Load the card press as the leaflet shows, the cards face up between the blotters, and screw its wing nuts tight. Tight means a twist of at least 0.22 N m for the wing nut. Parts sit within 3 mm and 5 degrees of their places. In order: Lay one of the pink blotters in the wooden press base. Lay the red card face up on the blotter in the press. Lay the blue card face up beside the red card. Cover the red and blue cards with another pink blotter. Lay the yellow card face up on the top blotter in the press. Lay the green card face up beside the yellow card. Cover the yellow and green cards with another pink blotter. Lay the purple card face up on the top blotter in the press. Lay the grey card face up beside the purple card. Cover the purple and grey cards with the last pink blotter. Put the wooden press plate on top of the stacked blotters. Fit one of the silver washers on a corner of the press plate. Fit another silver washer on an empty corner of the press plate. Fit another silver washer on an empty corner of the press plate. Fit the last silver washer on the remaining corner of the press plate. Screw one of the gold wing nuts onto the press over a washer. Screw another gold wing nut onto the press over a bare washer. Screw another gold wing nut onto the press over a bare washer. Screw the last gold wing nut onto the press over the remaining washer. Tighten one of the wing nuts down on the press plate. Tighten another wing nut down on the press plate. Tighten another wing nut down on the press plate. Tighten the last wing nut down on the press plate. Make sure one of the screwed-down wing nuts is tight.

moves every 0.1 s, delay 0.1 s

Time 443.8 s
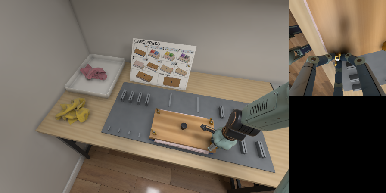C552 R582667304501600502589498545010t500485646i510508646m493508646e568524272

R497503502501551501500m517484487
R497502501501544501500
R498502502501530501500i483489488m515480487
R498502502501522501500
R498502502501519500500
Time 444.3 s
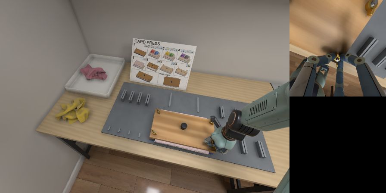C552 R582667304501600503595500468010t500486646i509508646m495511646e569524272

R498502502500517500500i482489488m514479487
R498503502500517500500
R498502502501518500500m513478487
R498502503501518501500
R499502503500514501500
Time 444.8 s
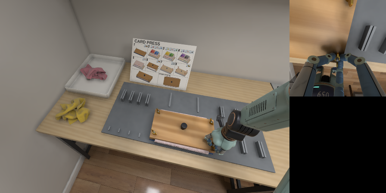C552 R582667304501600502580500440010t500486646i509509646m495510646e568524272

R499502503500507500500i482490488m512477487
hold
hold
Ri481491488m511475487
R499502502501503500500
R499502502501507500500
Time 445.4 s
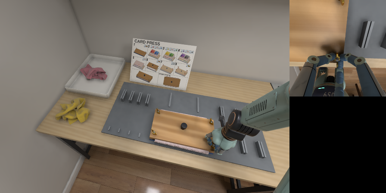C552 R582667304501600502576500435010t500485646i509508646m495510646e568524272

R499503501500510500500
R499502501500511500500t501515492i481492488m510474486
R499502502500509500500
R499502502500506499500
Rt501515492i481494488m508473487
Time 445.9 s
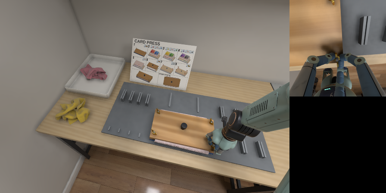C552 R582667304501600503566501425010t500485646i509508646m497511645e569524272

hold
Rt501516492i484492490m507473488
R500502502500498500500t501516492i486486489m506473489
R500502502500490499500
R500502501500484499500
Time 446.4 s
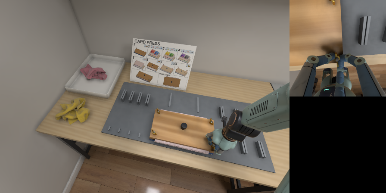C552 R582667304501600503572501430009t500484646i508509645m496510645e569524272

R500503501499482499500t501516492i485489490
R500503501499486499500
R499503501500492499500t501517492i489488491
hold
hold
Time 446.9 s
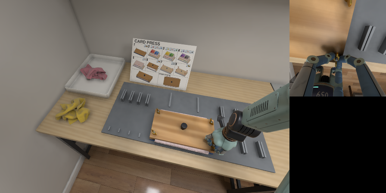C552 R582667304502600503584500446009t500483646i505509644m493507646e569524272

Rt501514493i491491493m511483490
Rt500505498i497496498m504494497
R499502500t500499500i500501500m499500500
Rt500497500i502501500m497501500
Rt500495500i504502500m495501500
R499502500t500489500i513503500m485505500
Rt500488501i514502501m483505501
Rt500488501m483504501
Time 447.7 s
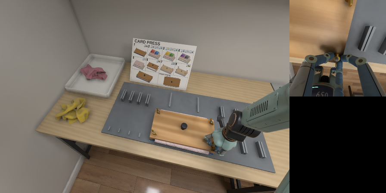C552 R582667304502600503584500446023t500477645i513512645m487512645e569524271

Rt500491501i505500501m486502501
Rt500499501i500498500m496498501
Rt500508499i491493497m511493497
Rt500515496i484490492m521489492
Rt500517494i482490491m521489491
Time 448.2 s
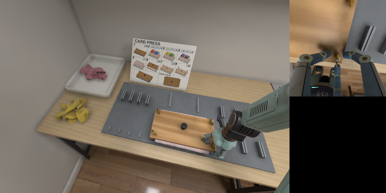C552 R582667303502600503584500446029t500475645i516509644m479511645e569524271

R500499501500500500500t500509497i490494495m516491493
R500496502t500499500i497499498m510496496
R501491502t500488502i510506502m495502500
R504483501t500481504i519511504m486507502
R508475501t500482503i520512504m484508502
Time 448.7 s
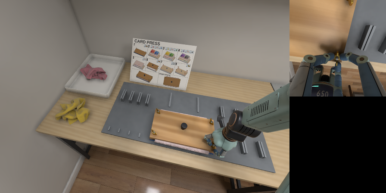C552 R582665303502600503584500446027t500476644i515509643m481512645e568522268

R518472499m487507501
R528470497m494503500
R534470497
R534472497
R527479498m501500500
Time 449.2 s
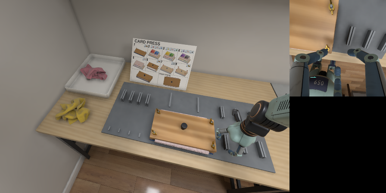C552 R595649303501600503584501446060t500462646i532519646m467519646e568516256

R518486498
R509494499
R503498500
hold
hold
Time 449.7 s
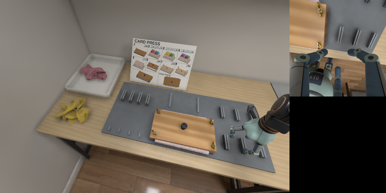C552 R602643302501600503584500446060t500462646i532519646m467519646e568515254

R492502504500495500500t500504500i496497500m504498500
R483503510500488500500t500503500i499499500m501499500
R470506519500478500500t500505499i494496499m506496499
R459508525500471500500t500504500i497498500m503498500
R451509529500466500500t500504500i496498500m504498500
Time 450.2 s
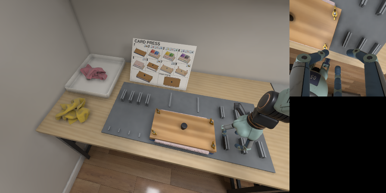C552 R590646309501600503596500473049t500467646i528516646m472516646e565516258

R448509531500463500500t500504501i497498501m503498501
R448509532500462501500t500504500i497498500m503498500
R447509532500462501500t500501500
R448509531500463501500t500508497i490494496m510494496
R447509532501462502500t500501500i499500500m501500500
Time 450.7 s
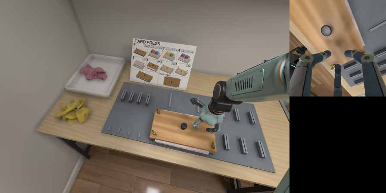C552 R564650324500600502593499536041t500471646i525514646m475514646e559519267

R448509532501462502500t500506499i493496498m507496498
R448509532500462501500t500497502i503502502m497502502
R447510532500462501500t500498501
R448510531500463501500
R449511530501464501500
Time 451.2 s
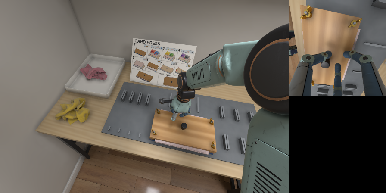C552 R533656342498600500541500591037t500473647i523513646m477513646e545530283

R454511528501468501500
R465509521500476501500
R478507513500484501500
R491503506501492501500
R497501502
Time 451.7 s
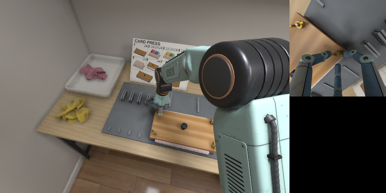C552 R517660352497600500502500600038t500473647i523513647m477514647e537539290

R500500500
hold
R500501500
R501505501
R503510501
R503513501
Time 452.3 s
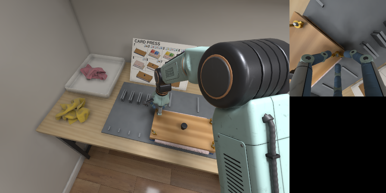C552 R517661352497600500502500600038t500473647i523513647m477514647e537540292

R501513500
R500508500
hold
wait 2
Rt500505500i496498500m504497500
hold
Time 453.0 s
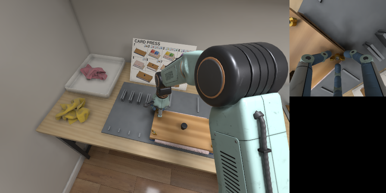C552 R517666352497600500502500600038t500473647i523513647m477514647e537542293

Rt500505500i496497500m504497500
Rt500504499i495497498m505497498
R500501500t500508496i489494495m510494495
R500502500t500506497i492496496m507496496
R500503500m504498498
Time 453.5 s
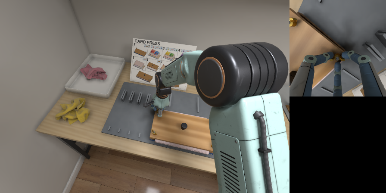C552 R517666352497600500502500600023t500480646i517509645m484509645e537542293

R501503500m502499499
R501503500t500503499i495499498m503498499
R501503501t500504499i494498498m505497498
Rt500505498i493498497
Rm506497497
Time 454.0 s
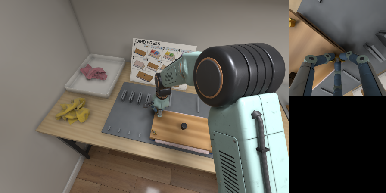C552 R517667352497600500502500600015t500483644i514506643m488507643e537543294

R501502500t500505498i493499498
R501503500t500504499i495500499m505497498
Rm504497499
Rt500502500i496501500m502498500
R501503501t500501500i497502500m501498500
Rt500499501i499503501m500499500
Rt500498501i500504501m499500500
Ri501505501m498500501
Rt500495502i504505502m495503502
hold
Rt500496502i503503502
Rt500501500i498500499m501500500
Rt500506498i491496496m508496497
R501503500t500512495i484492491m515492492
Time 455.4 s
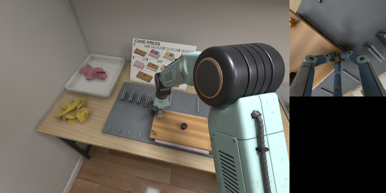C552 R517667352497600500502500600017t500483644i515507645m487508644e537543294

Rt500512495i484492491m515492492
Rt500511495m514491491
hold
hold
R501502501500503500500i486495493
R501502501500509500500
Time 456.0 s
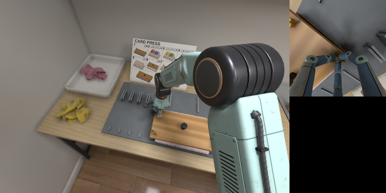C552 R517667352497600500504500600012t500485644i512505643m489507643e537543294

R501502501500514500500
R501502501500517500500
R501503501500518500500i484497492m513490492
R501503501500518500500
R500502501499518500500
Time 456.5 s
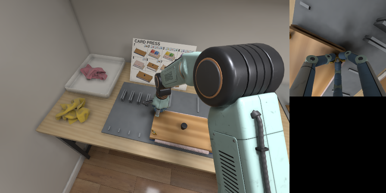C552 R517667352497600500533501595011t500486643i514503644m489507643e537543294

R500502501499518500500i482500492m512490492
R500502501500518500500
R501503501500518500500
R501503501500514500500i481504493m511488492
R501503501500507500500
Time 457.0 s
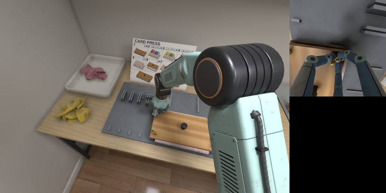C552 R517667352497600500559502581011t500486643i514499643m490508643e537543294

Ri481508493m510486492
Ri481510494
hold
R501502501500505501500i481511494m509484492
R501503501499512501500
R501503500499513500500m509483491
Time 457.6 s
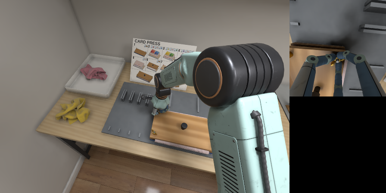C552 R517667352497600500564502577010t500487643i512498643m489509643e537543294

R502503500500508500500i482512494m509482491
Rm509481491
Rm509480491
Rm508479491
R502503500499497501500
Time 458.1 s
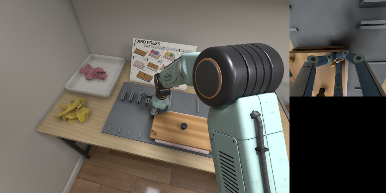C552 R517667352497600501570501571010t500487643i512497642m489510643e537543294

R502503500500490501500
R501503500500484500500
R501502500500482500500
R501503500500486501500
hold
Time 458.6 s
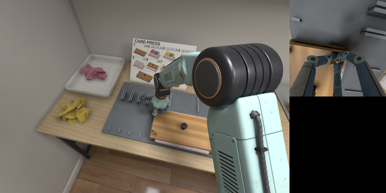C552 R516667352497600501549501587010t500487643i511501642m486506644e537543294

hold
hold
R501503499499498500500i484510495m512484491
R501503499500492500500
R501503500500491500500
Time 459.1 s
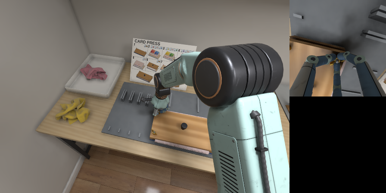C552 R516667352497600501543501590010t500487643i511502643m485505644e537543294

hold
Rm514486490
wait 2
Rt500504498i493502498m507493496
Rt500499500i499500500m501500500
R501502500t500498500i502501500m498501500
Rt500496500i503503500m496502500
R501502499
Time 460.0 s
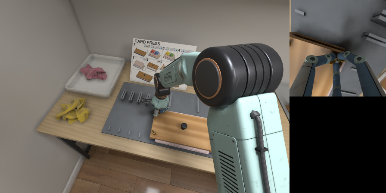C552 R516667352497600500539501592014t500485644i512502643m484505643e536543294

hold
Rt500498501m497501502
Rt500498501i501503501m497501502
hold
Rt500498501i500503500m496502502
Rt500498501i500503500
Rt500497501m495502502
hold
R500498500t500482502i514513502m482511503
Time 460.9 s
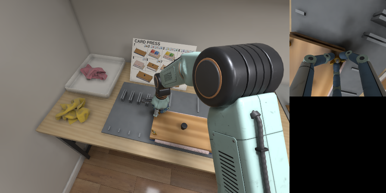C552 R516667352497600500539501592019t500482644i515505643m482506643e537543294

R500495500t500475502i521518502m477516503
R503489499t500482502i522519502m477518503
R508483498t500494501i510507501m493508501
R518481495t500502501i501500501m503500500
R531483491i497496500m507496499
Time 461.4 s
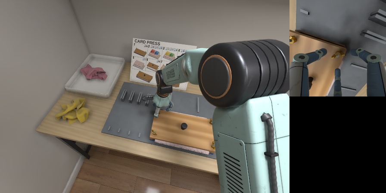C552 R521660351497600500539501592068t500461646i536522646m462522647e539538290

R540487488t500501500i497497500
R547490486m503498500
R549492485
R551491485
R550491486
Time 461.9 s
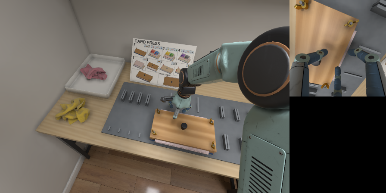C552 R545654344497600501539501592060t500462647i533519646m467519647e551530283

R550491485
R549492485
R550491485
R550491485
R551491486
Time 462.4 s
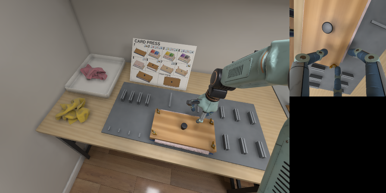C552 R570650336497600501539501592060t500462647i533519646m467519647e561526277

R550492486
R550491485
R548491486
R546492487
R539494488
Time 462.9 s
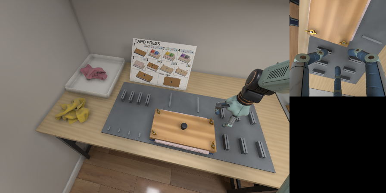C552 R597645329497600501539501592060t500462647i533519646m467519647e571524271

R528496492
R515498496
hold
R501500500
hold
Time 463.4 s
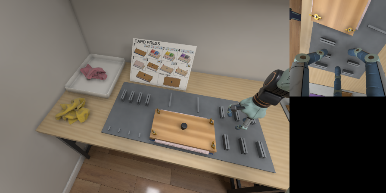C552 R608644326497600500539501592060t500462647i533519646m467519647e576524269

hold
hold
hold
hold
hold
